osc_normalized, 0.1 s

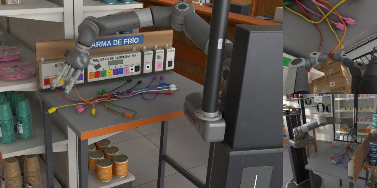R 460 612 86, 2 35 -94, -93 35 11, 6, tips 0 -17 157, 30 125 156, 0 13 159, -30 126 156. Camera -1175 636 687, 91 -20 -36, -20 -98 4

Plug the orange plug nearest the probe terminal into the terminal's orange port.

[0.036, 0.020, 0.025, 0.045, 0.041, -0.208, 1.00, 0.000, 0.000, 0.000, 0.000, 0.000, 0.000, 0.000, 0.000, 0.000, 0.000, 0.000, 0.000]
